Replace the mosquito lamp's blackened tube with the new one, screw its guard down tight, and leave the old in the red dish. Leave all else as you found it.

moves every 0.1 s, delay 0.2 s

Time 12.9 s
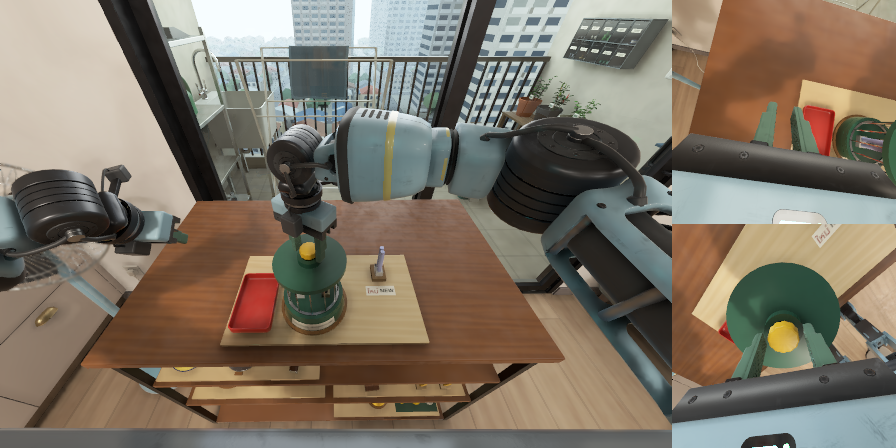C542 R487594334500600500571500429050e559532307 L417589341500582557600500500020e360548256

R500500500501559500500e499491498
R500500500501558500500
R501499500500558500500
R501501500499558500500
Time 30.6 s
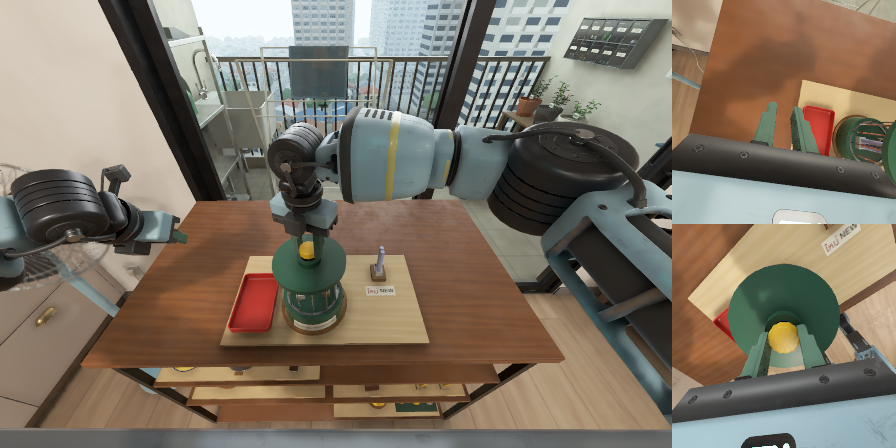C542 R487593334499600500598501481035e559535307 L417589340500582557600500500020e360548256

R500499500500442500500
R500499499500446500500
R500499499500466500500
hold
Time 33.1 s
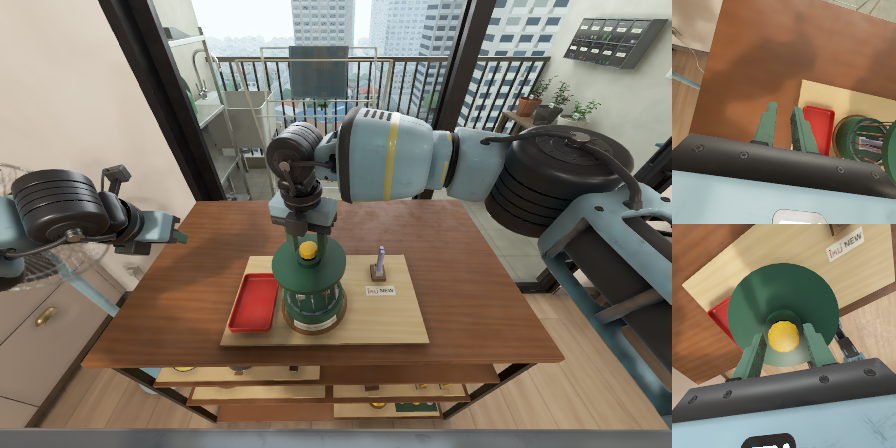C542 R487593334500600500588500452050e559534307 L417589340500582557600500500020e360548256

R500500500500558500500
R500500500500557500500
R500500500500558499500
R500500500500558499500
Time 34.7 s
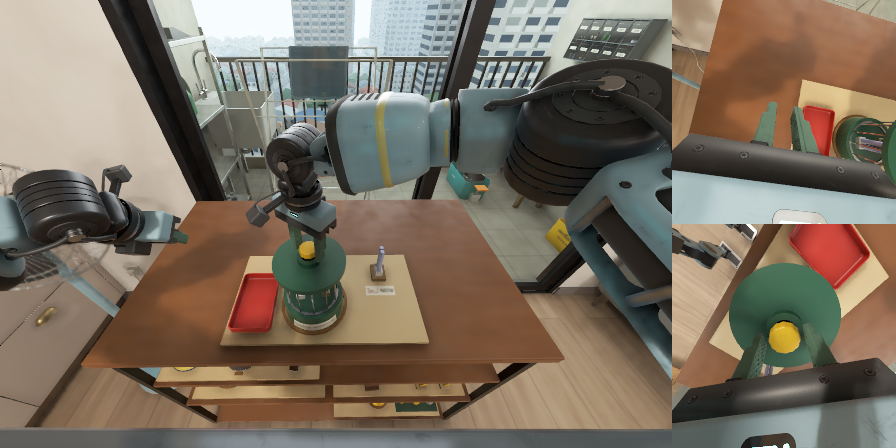C542 R487593334500600500434500575050e555520303 L417589341500582557600500500020e360548256

R500500500500518499500
hold
hold
R500500500500499500460
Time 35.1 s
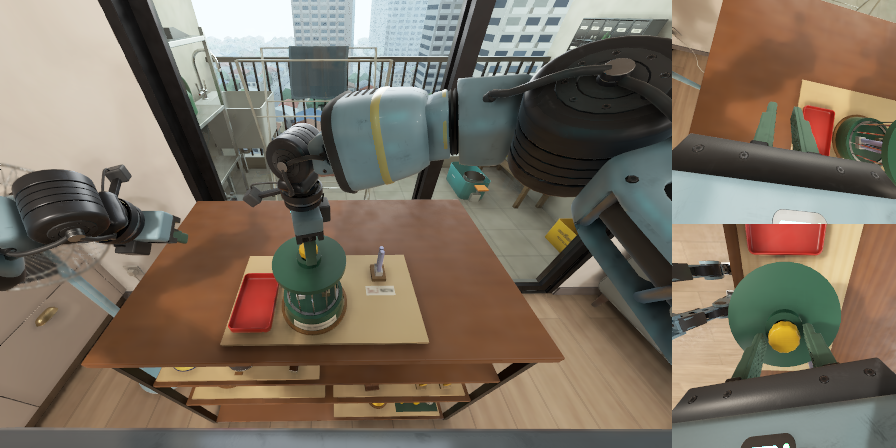C542 R487593334500600500477500597050e554518303 L417589341500582557600500500020e360548256

R500500500500499500460
R500500500500500500460
R500500500500500500490
R500500500500499500490
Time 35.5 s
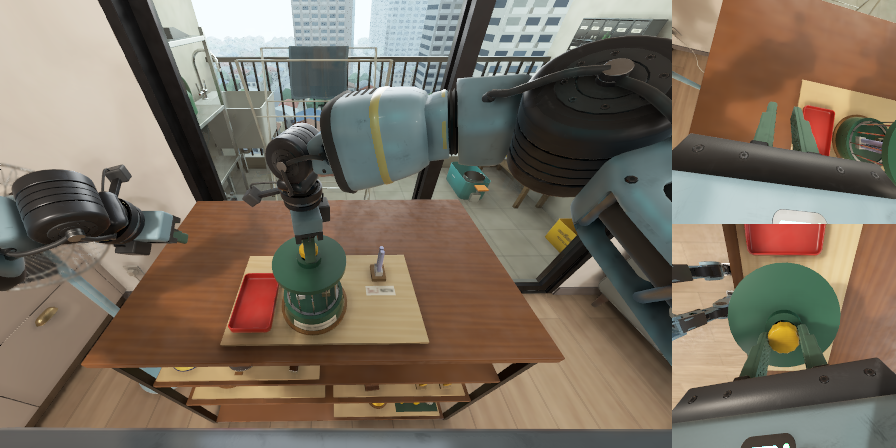C542 R487593335500600500476500597036e554518302 L417589341500582557600500500020e360548256

R500500500500483501490
R500499500500459501490
R500499500500445501500
R500499500500443501500
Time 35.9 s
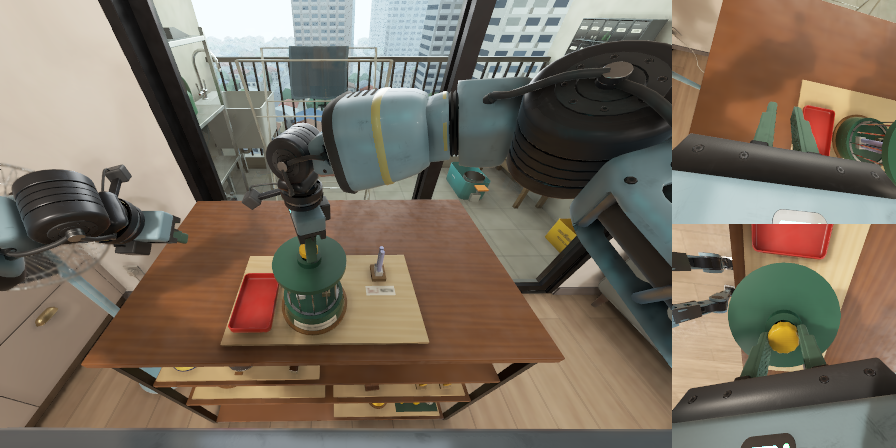C542 R487593335500600500449500586036e555520303 L418589341500582557600500500020e360548256

R500499500500442501500
R500499500500442501500
R500499500500442501500e503506502
R500499500499442501500
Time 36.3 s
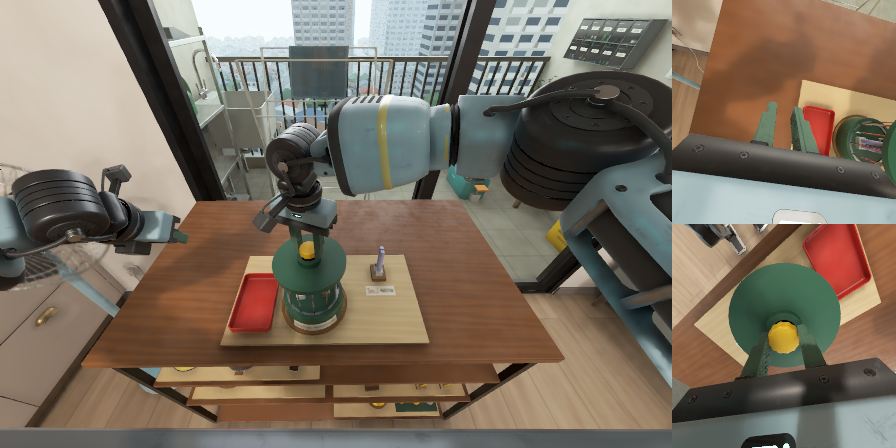C542 R487593335501600500402501517036e557525305 L418589341500582557600500500020e360548256

R500499499499442501500
R500499500499442501500
R499499500499441501500
R499499500499442501500
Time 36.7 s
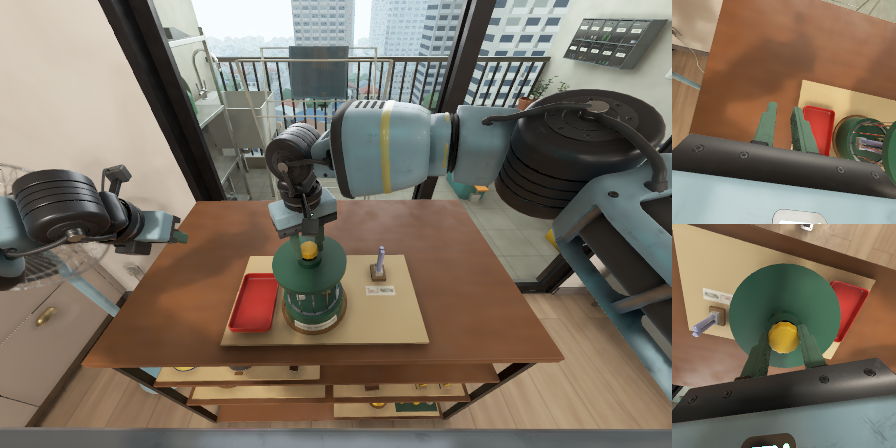C542 R487593335501600500423501436036e557528306 L417589341500582557600500500020e360548256

R500499500499442501500
R500499500499441501500
R500499500498441501500e502504501
R500499500498442501500
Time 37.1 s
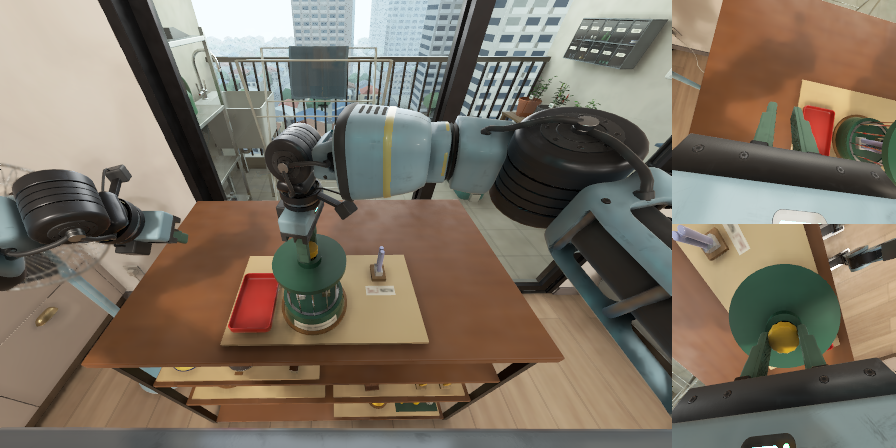C542 R487593335501600501501501400036e558532307 L417589341500582557600500500020e360548257

R500499499499442501500
R500499499499442500500
R500499500499442500500
R499499500499442500500
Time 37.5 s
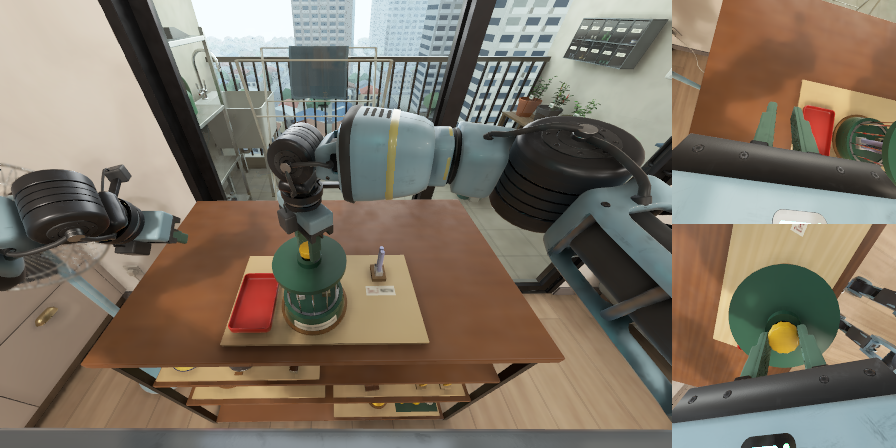C542 R487593334500600501577501436036e559534307 L417589341500582557600500500020e360548256

R499499499499442499500
R499499500500442499500
R499500500500441500500
R499500500500443501500e501501500
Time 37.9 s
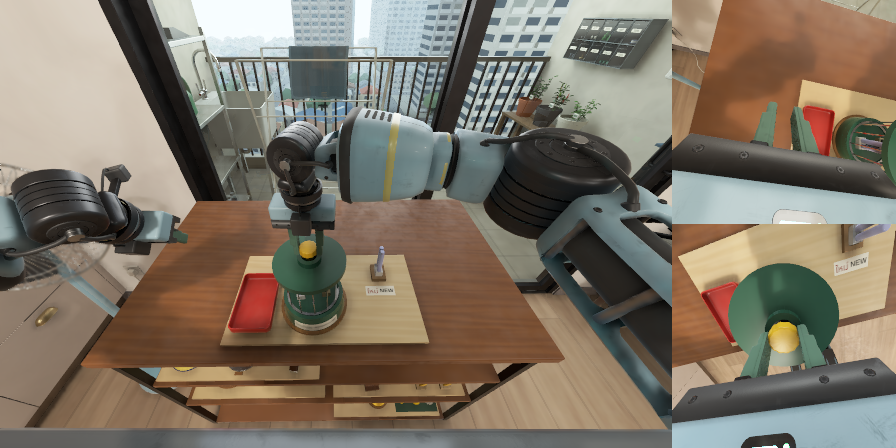C542 R487593335500600500598500518036e559536308 L417589341500582557600500500020e360548256

R500501500500460501500
R500500500500482500500
hold
hold
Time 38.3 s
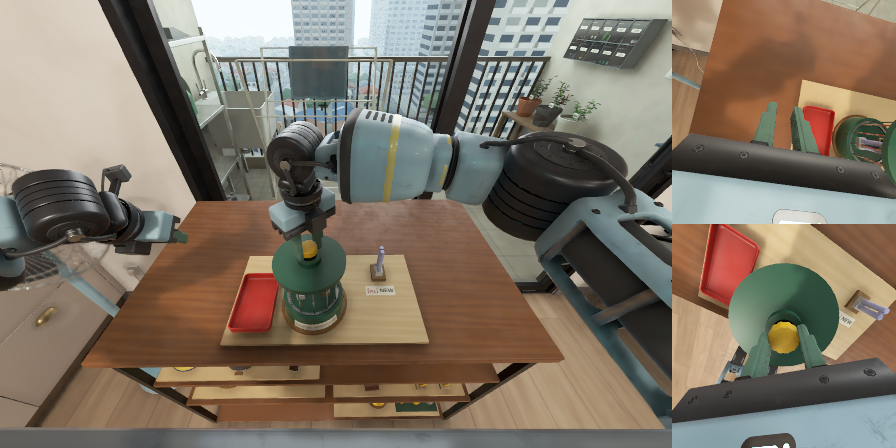C542 R487593335500600500572500569036e559537308 L417589341500582557600500500020e360548257

R499500500500501500532
hold
hold
hold
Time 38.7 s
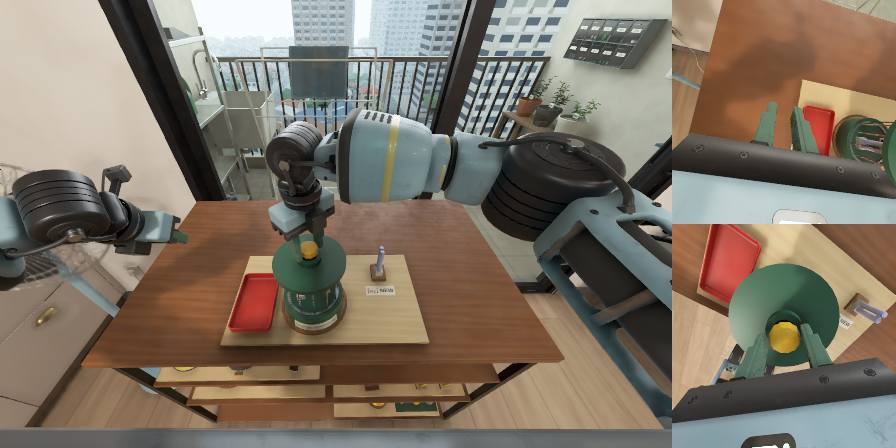C542 R487593335500600500572500569059e559537308 L417589341500582557600500500020e360548257

hold
R501504500
R500510500
R500513500
R500512500
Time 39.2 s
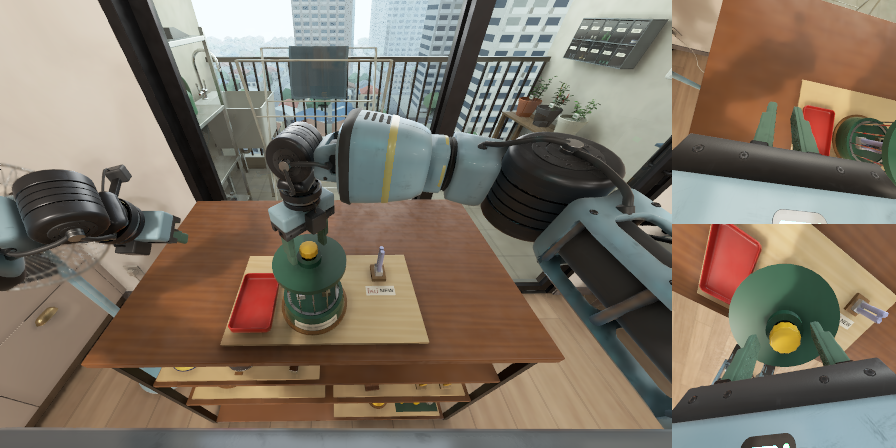C542 R487594335500600500572500569068e559538308 L417589341500582557600500500020e360548257

R500508500
hold
hold
R500500500500500500460
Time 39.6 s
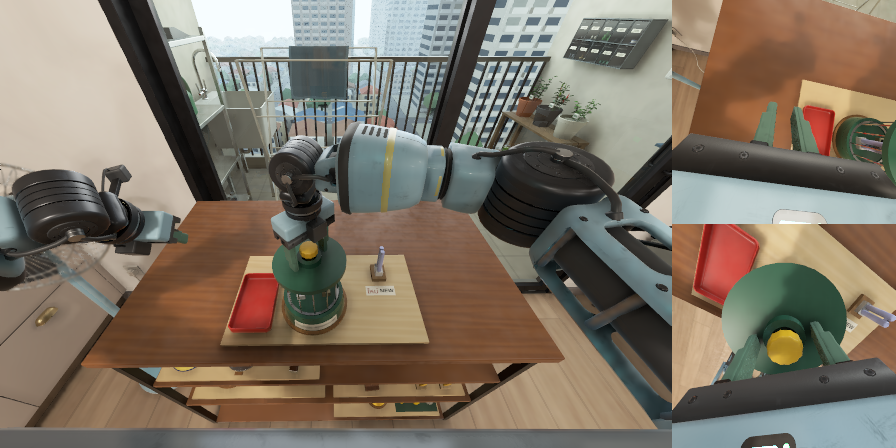C542 R487599335500600500572500569068e559540308 L417589341500582557600500500020e360548256

R500500500500500500460
R500500500500500500460
R500500500500500500490
R500500500500500500490
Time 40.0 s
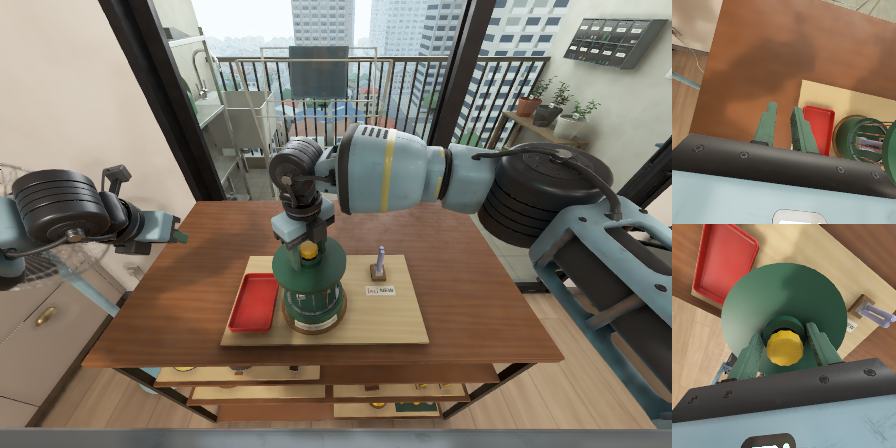C542 R487599335500600500573500569051e559540308 L417589341500582557600500500020e360548256

R500498500500500500490
R500496500
R500494500
R500493500
R500494500
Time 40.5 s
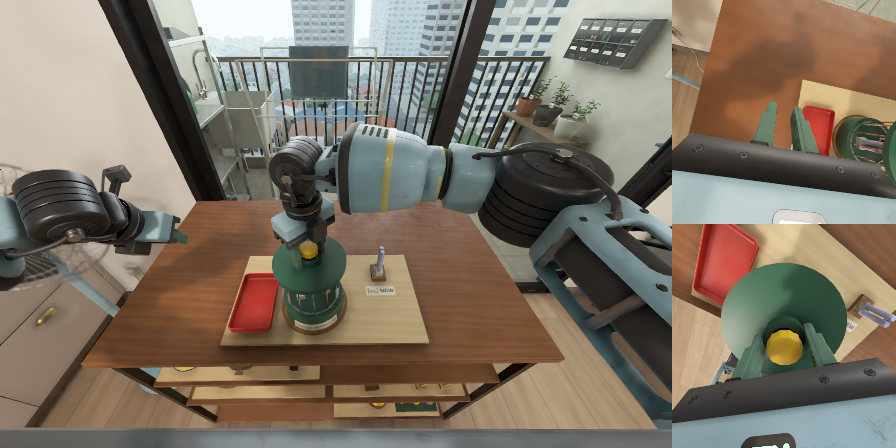C542 R487598335500600500572500569051e559539308 L417589341500582557600500500020e360548256

R500493500
R500495500
hold
hold
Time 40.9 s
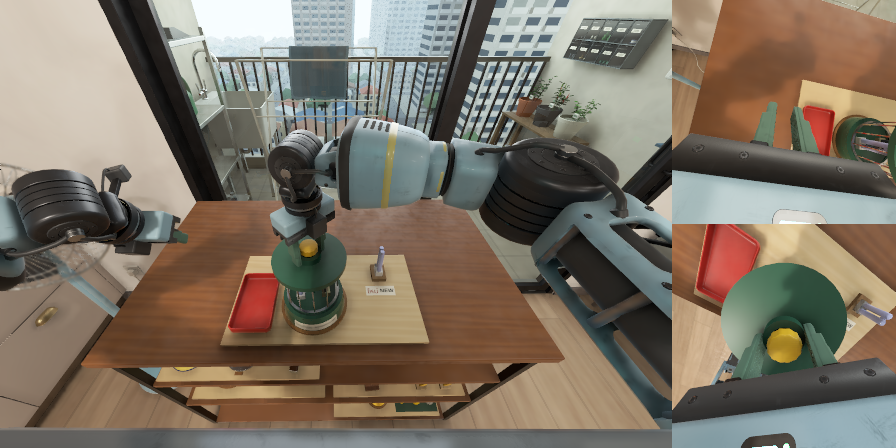C542 R487595335500600500573500569051e559538308 L417589341500582557600500500020e360548256

R500486500
R500472500
R500458500
R500451500 L502501499
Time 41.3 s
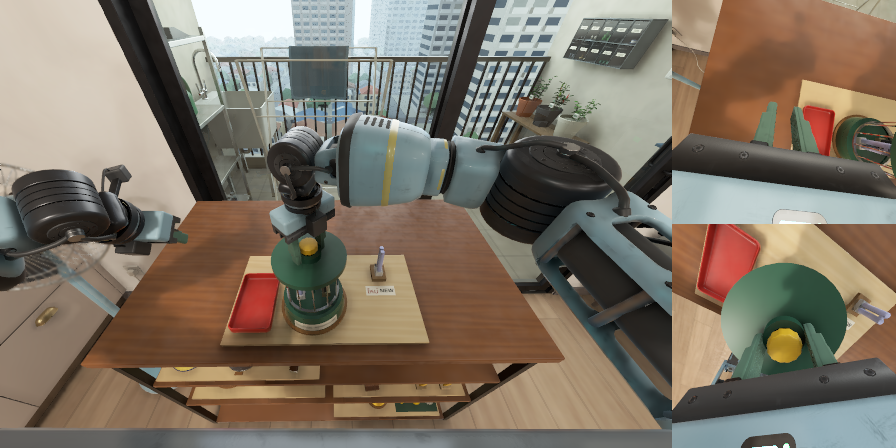C542 R487591335500600500573500569051e559535307 L417589341500582557600500500020e360548256

R500446501 L514503495502500500500
R503448500 L529506491503500500500
R513457500500502500500 L541509487505500500500
R525469500500504500500 L549510484506500500500
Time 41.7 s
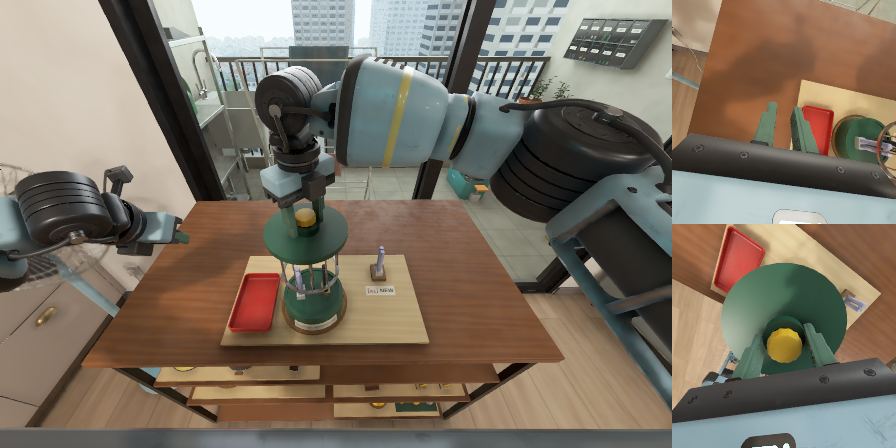C542 R487573335500600500572500569051e558527306 L420590340500581558600500500020e361549257

R539484501500506500500 L552510483506500500500
R550493501500508500500e546495497 L553510483506500500500
R556499501500508500500e552498494 L552511484505500500500e534514544
R556500500500508500500e551501491 L551510486505500500500e540514544
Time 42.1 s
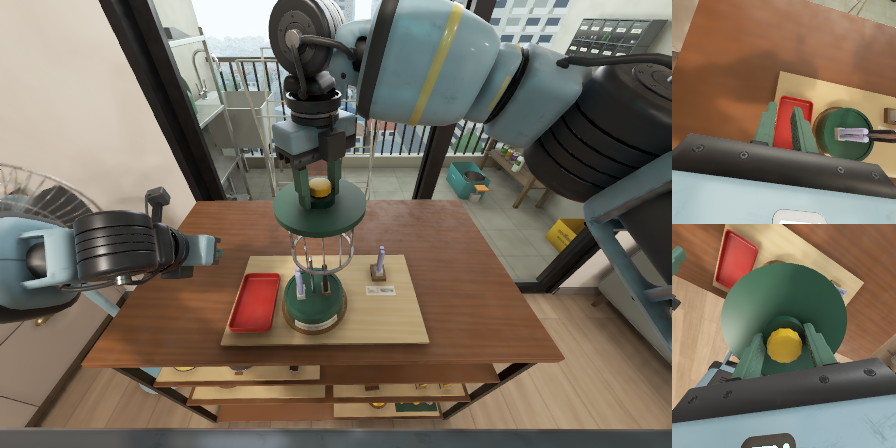C542 R500559335500600500577500564051e572520304 L443595332500576565600500500020e371555274

R554501500500509500500 L550509489505500500500
R554504500499509500500 L550510490505500500500
R554508500499508500500 L550510494505500500500e554509535
R554509501500508499500 L550510496504500500500e557493533
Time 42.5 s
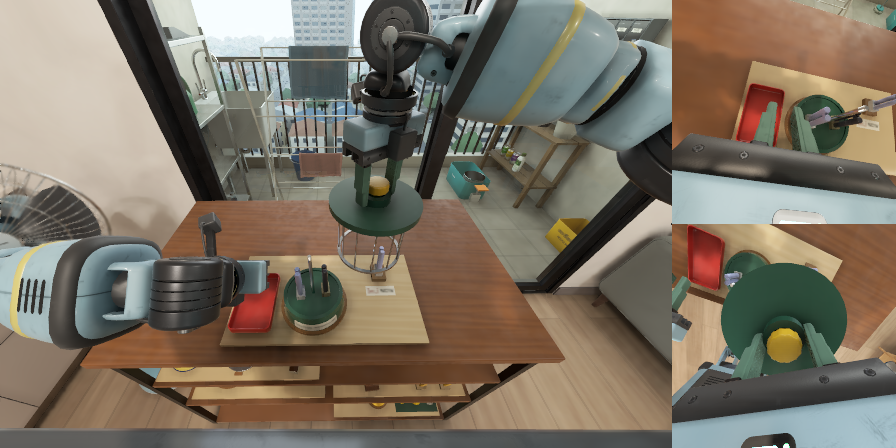C542 R521559335500600501584500554051e588521300 L462598327500571570600500500020e385560288

R553510501500508499500 L547508497504500500500e557480530
R552512500500508500500 L543508498503501500500e554476524
R552513500500508500500 L533506499502501500500e543480515
R552512500500508500500 L522503499502500500500e531484508
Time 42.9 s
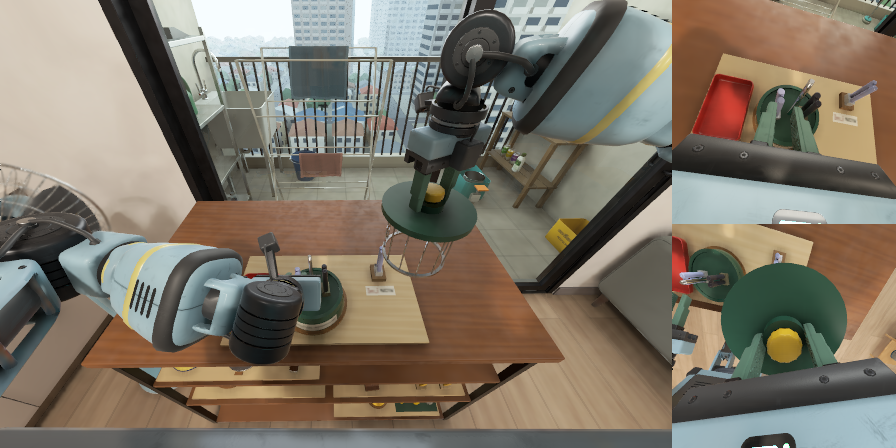C542 R548564335500600500591500542051e611527290 L486603324500566575600500500020e415556305

R551512500500508500500 L511502499e516491503
R548512500500508500500
R538509501500507500500
R526506501500504499500
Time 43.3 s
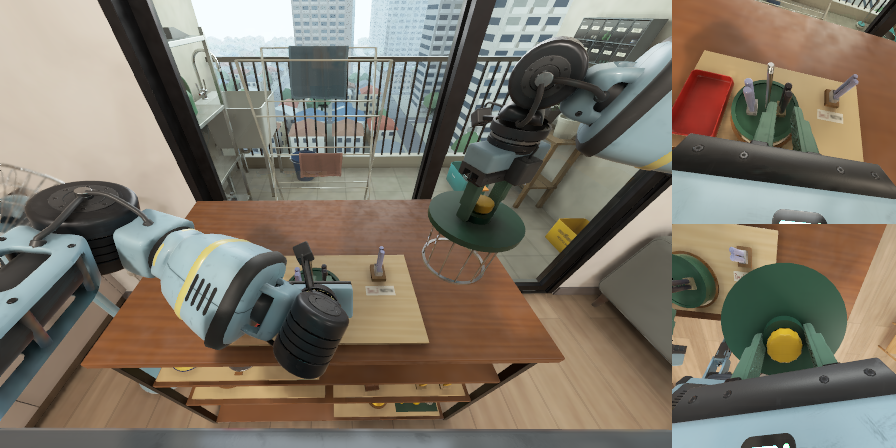C542 R571570335500600500595500531051e625532280 L495605324500564577600500500020e423552307

R513502500500502499500
R504500500
hold
hold
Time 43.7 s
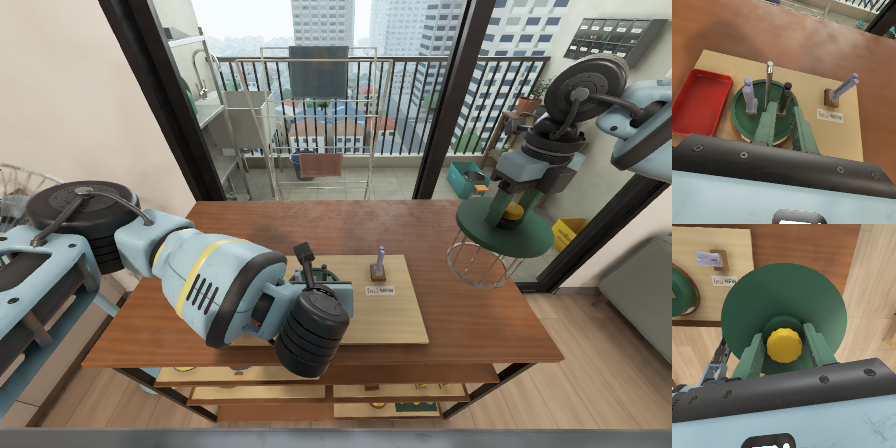C542 R581572335500600500597500525051e628534276 L495605324500564577600500500020e423552307

L502504506500496501500e510496502
L504509511500491501500e519492504
L505512515500490500500e521491503
L503513516500491500500e517493502
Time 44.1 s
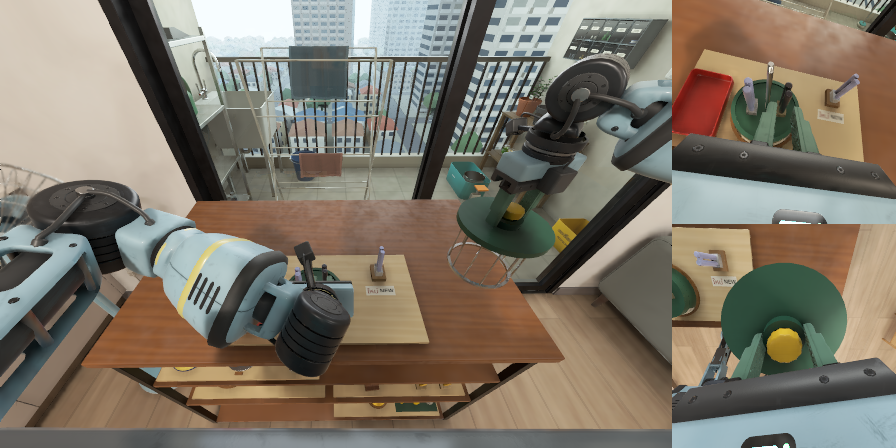C542 R581572335500600500597500525051e628534277 L495606326497564577600500504020e428550308

L500513517e508498501
L498514517499498500500
L497513515
L498511512
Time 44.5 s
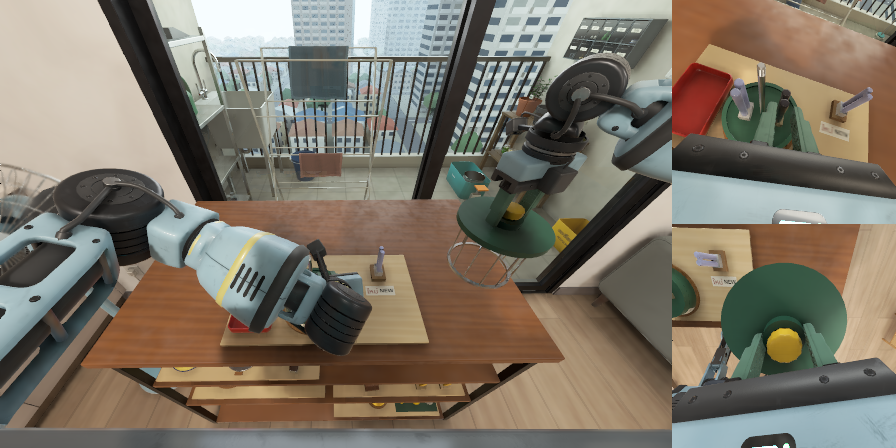C542 R581572335500600500597500525051e628534277 L496612333488564576599500515020e432549308

L499507507
hold
hold
L500500500500500500480
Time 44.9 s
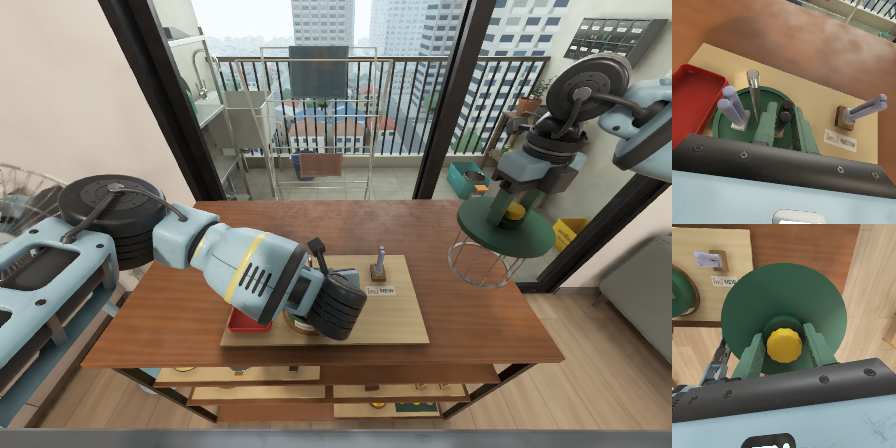C542 R581572335500600500597500525051e628533276 L496615337488565575599500515020e431551308

hold
hold
hold
L500498500
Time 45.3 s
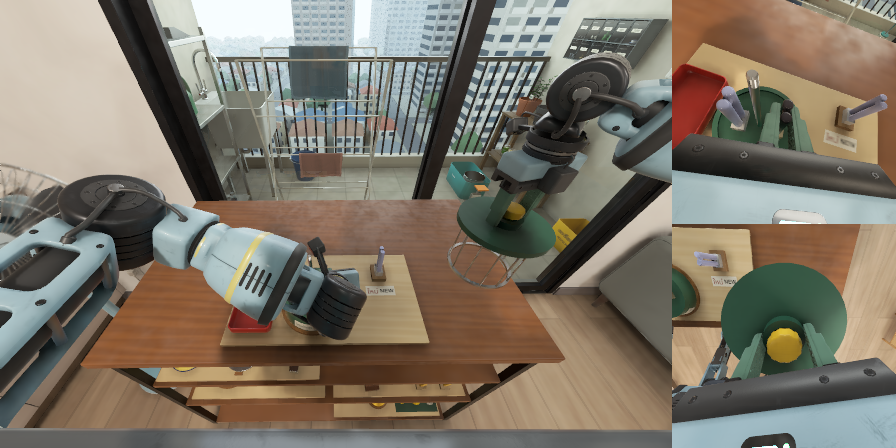C542 R581572335500600500597500525051e628534276 L496615337488565575599500515011e431551308

L500491500
L500484499
L500480498
L500479495
L502482484e504487500
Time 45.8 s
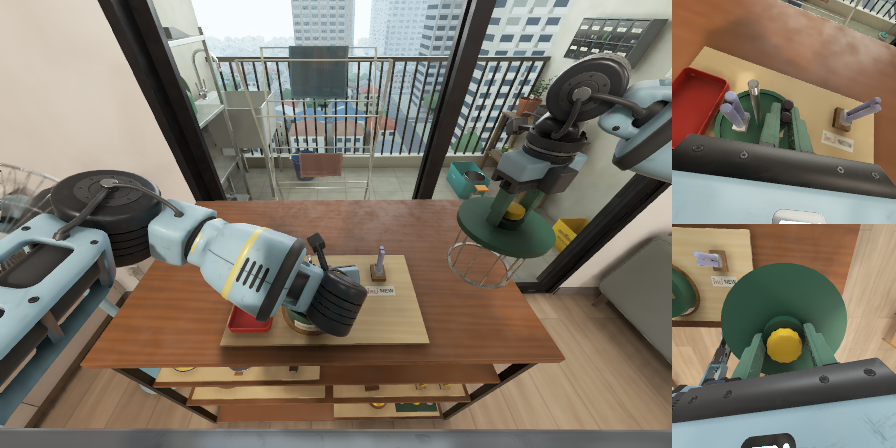C542 R581572335500600500597500525051e628534276 L496611337488565575599500515011e430547308

L501489473e510482500
L492493471498499500500e502484499
L480496475496498499500e490483498
L465500482493497499500e473481495
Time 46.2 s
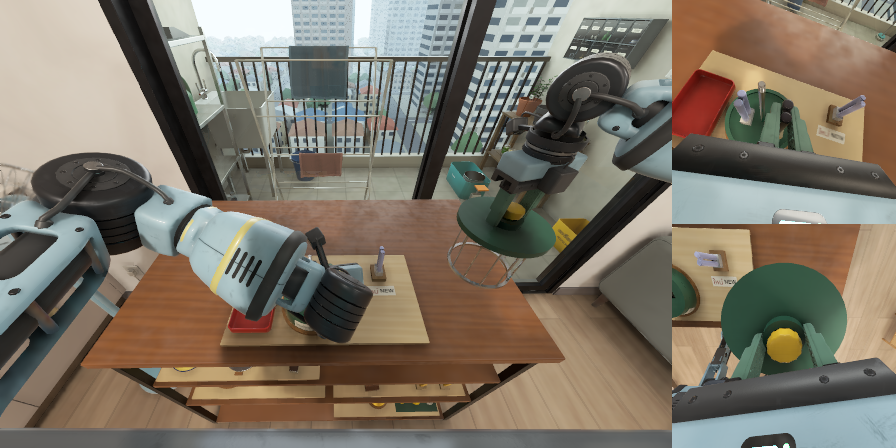C542 R581572335500600500597500525051e628533276 L496604329488565575599500515011e432540308

L454503488491497499500e456486491
L450503491489497498500e444492486
L450507492486496497500e440497481
L459511499481496496500
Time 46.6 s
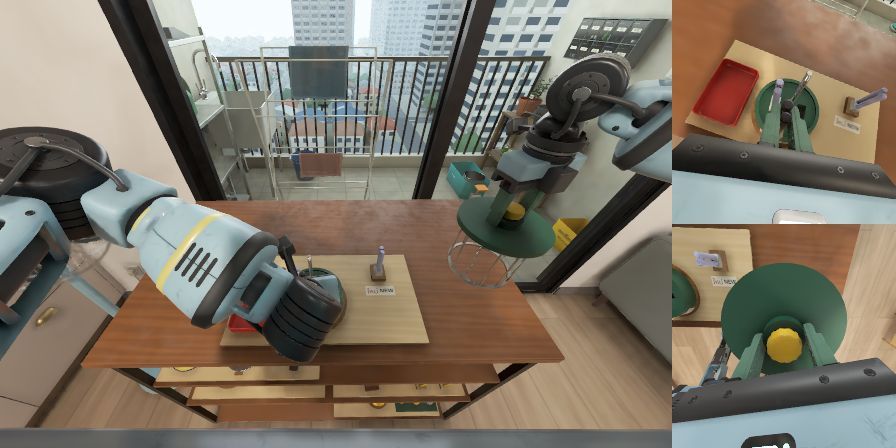C542 R581572335500600500597500525051e628534277 L479605322487573567598501519011e414535304

L468517506475496495500
L477522511470495493500
L483523514468495491500
L486522515467496491500
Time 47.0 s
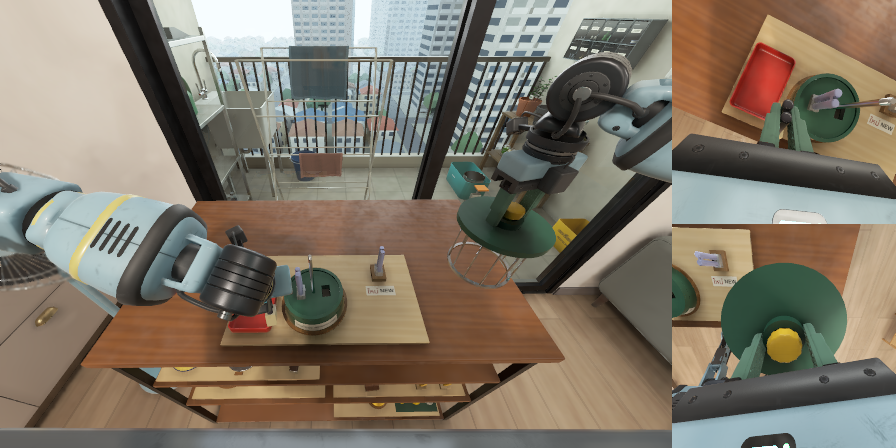C542 R581572335500600500597500525051e628534277 L463610322489591540597501524011e394536295

L486520515467496490500
L487519514469496490500
L487517514471497490500
L489515513473497491500
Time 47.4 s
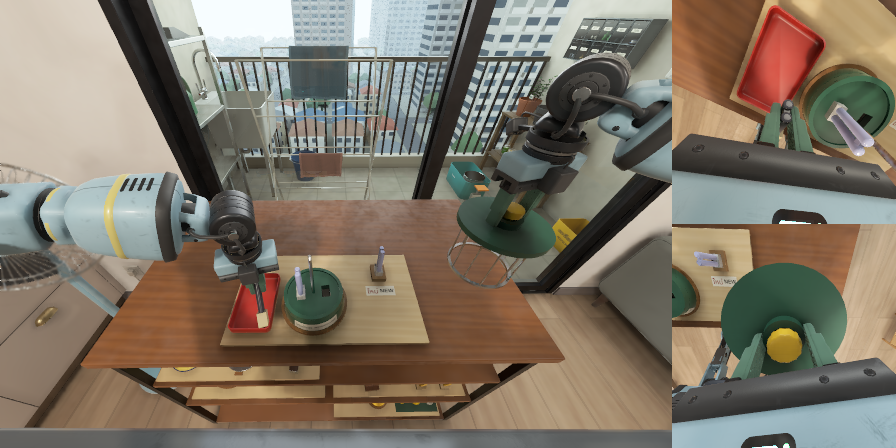C542 R581572335500600500597500525051e628534276 L456620329502600491595501531011e392545295

L490512512476497491500
L491510512479497492500
L492509511482498493500
L494507508486498495500
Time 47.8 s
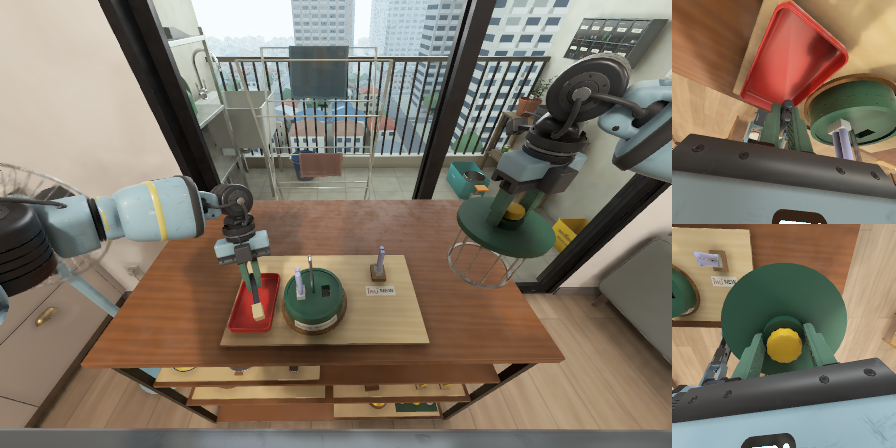C542 R581572335500600500597500525051e628533276 L451626335516587454594500534011e401556300

L496504504492499497500
hold
hold
hold
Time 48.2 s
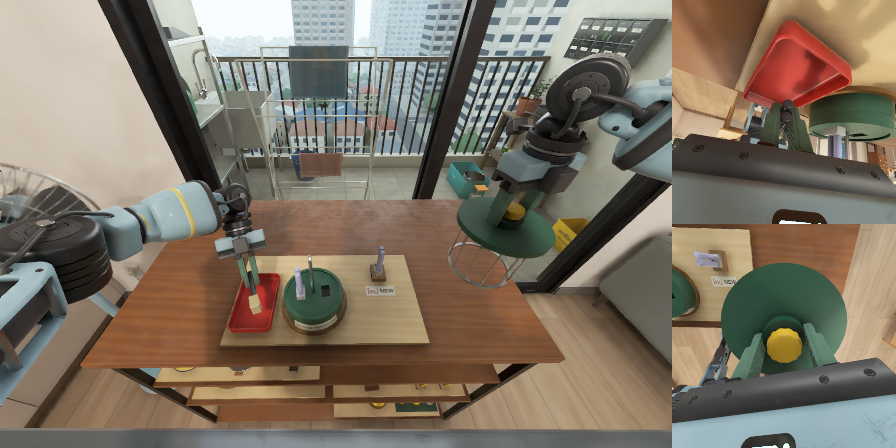C542 R581572335500600500597500525051e628533276 L449628337523576440593500536011e409562302

L499510497500499500500
L499520495
L499524494500499500500
L500521496
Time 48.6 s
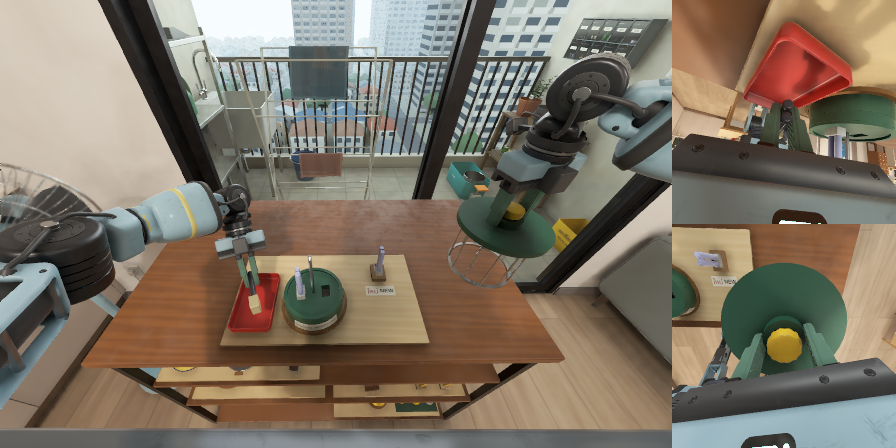C542 R581572335500600500597500525051e628534277 L449631336524576440593500537011e409564302

L500517497
L500513499500499501500
L500507500
L499502500500500500500
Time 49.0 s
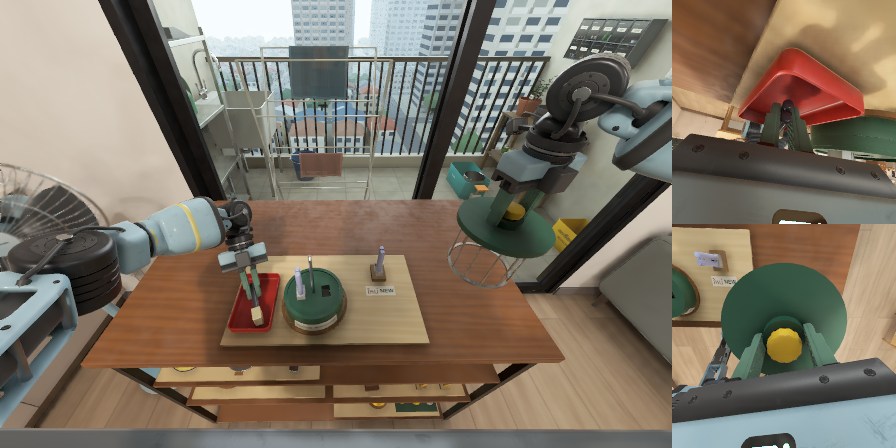C542 R581572335500600500597500525051e628534276 L449640335524577440593500538011e410568301

hold
hold
L500500500500500500511
hold
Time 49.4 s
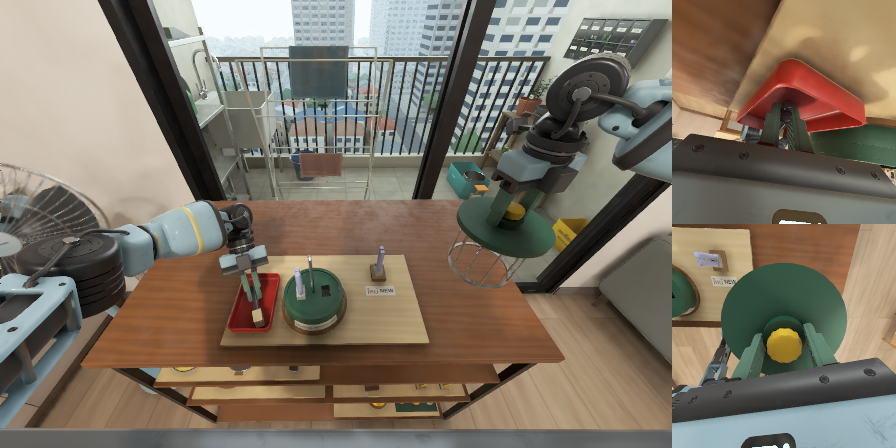C542 R581572335500600500597500525051e628534276 L449641335524577440593500538011e410569301

hold
hold
L500497500
L500484500
L501469500e488479500
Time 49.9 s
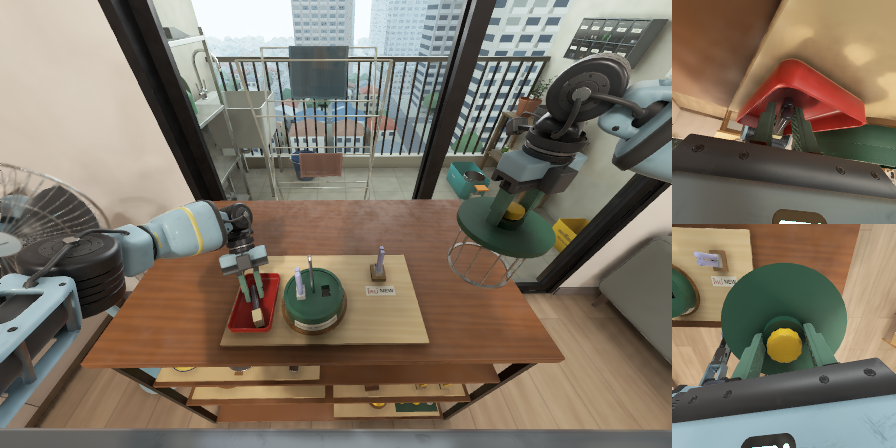C542 R581572335500600500597500525051e628534276 L449641335524577440593501538022e410568301

L504458500502501501500e485471500
L507453501506502502500e485467499
L514453503511504504500e488465499
L521455506517507506500
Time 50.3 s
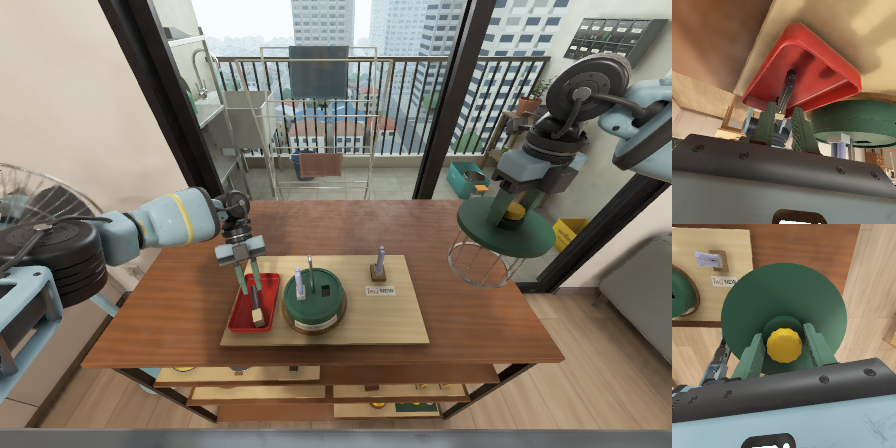C542 R581572335500600500597500525051e628533276 L450626335523578442593500537022e404557301

L529460507523509508500
L534460509528510508500
L540462510531511507500
L545467509532511506500
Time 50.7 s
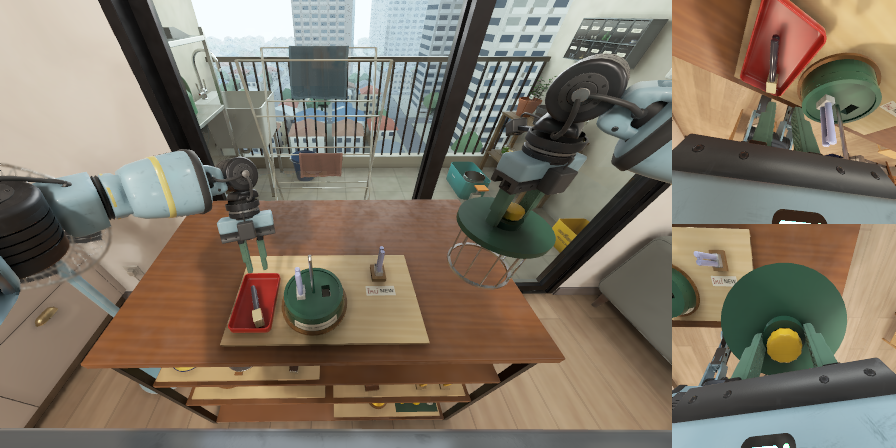C542 R581572335500600500597500525051e628533276 L461607338509594466596501527022e403540301

L551476508532510505500
R500499500 L555485507532509504500e535473506
L557494505531508503500
L558499503530507502500
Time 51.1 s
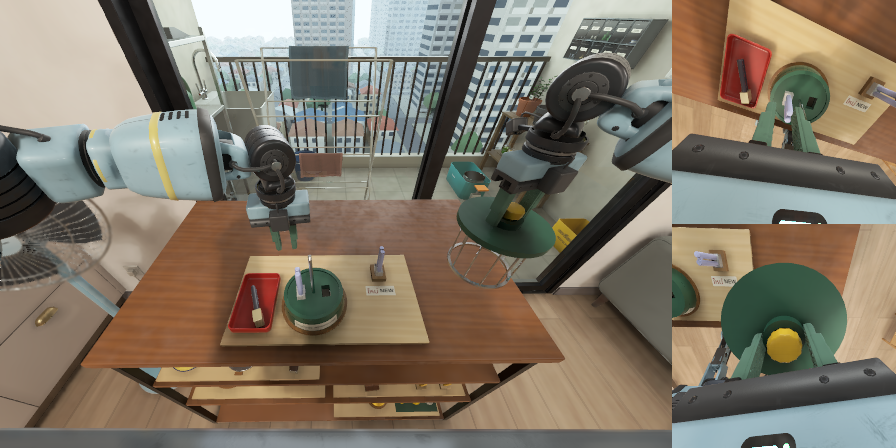C542 R581572335500600500597500525051e628534277 L481595341498599513599500511022e414527303

L557507504527505501500
L555513505524504501500
L550522506520503500500
L545528508516502500500
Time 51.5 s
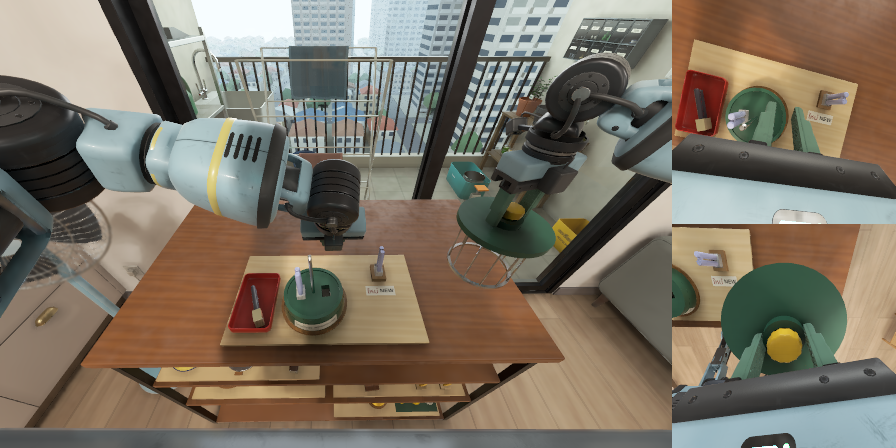C542 R581572335500600500597500525051e628534277 L506596343498584554600500502022e437525306

L541532508514501500500
L535530507511501500500
L527525505508500500500
L518517504506500500500
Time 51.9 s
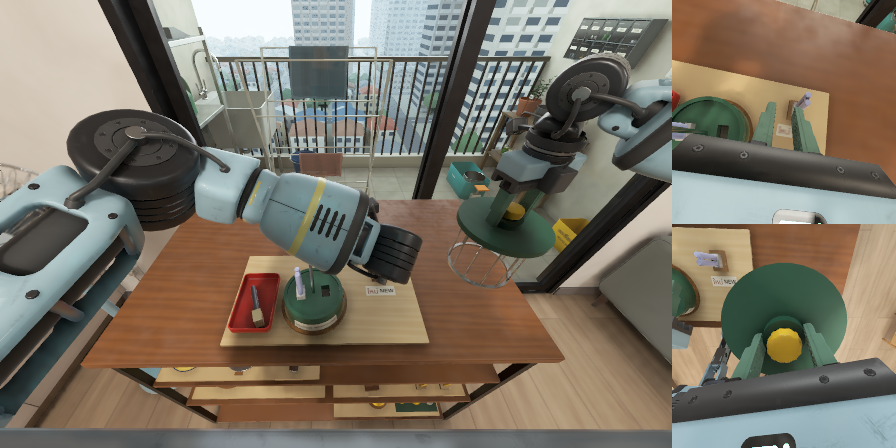C542 R581572335500600500597500525051e628533276 L526608345500570572600501499022e458536305

L509509502
hold
hold
hold
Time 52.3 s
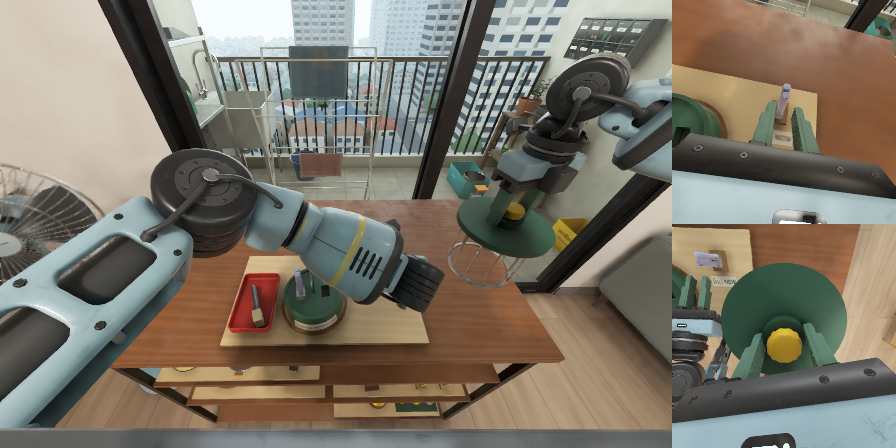C542 R581572335500600500597500525051e628533277 L533614346500564576600501499022e464541304

L500508509500499500497
L501515518501498499500e502519500
L501518520e500526501
L499517519500499500500e500522500
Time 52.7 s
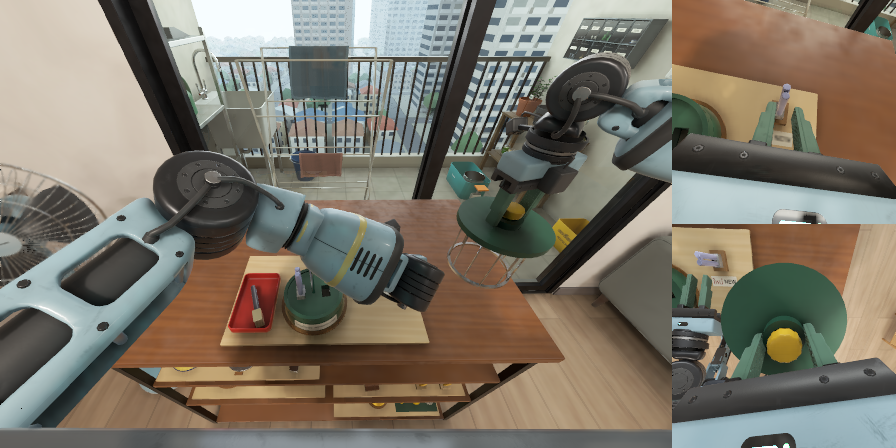C542 R581572335500600500597500525051e628534277 L533616349500564577600500500019e465545304

L499515517
L500511514
L500506508
hold
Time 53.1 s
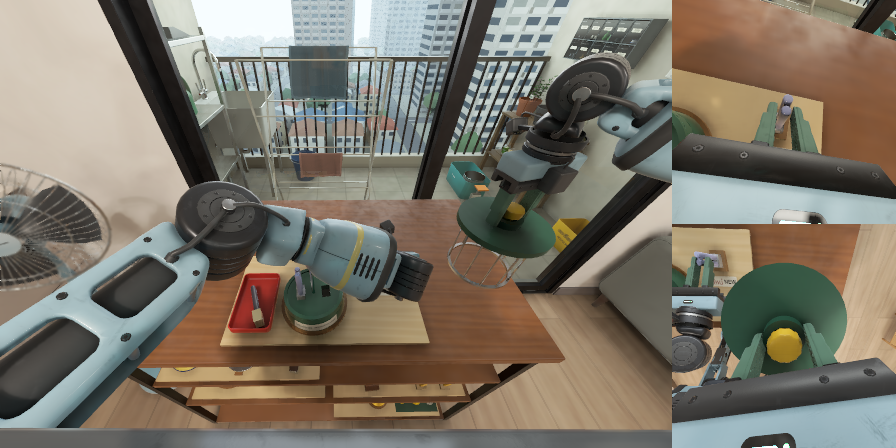C542 R581572335500600500597500525051e628533276 L533622356499564577600500502019e466551304

hold
hold
L500500500500500500481
hold
